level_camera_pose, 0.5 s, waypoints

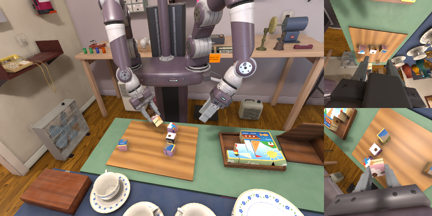R -82 466 575, 42 89 -16, -77 27 -57, 38. L 128 419 503, -56 82 -6, -19 -20 -96, 51. Base. Camera 1357, -5 59 80, 100 9 0
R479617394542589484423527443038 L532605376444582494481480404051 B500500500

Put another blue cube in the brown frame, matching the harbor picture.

R502613386567570475426564480000 L525606379438578497480481404051
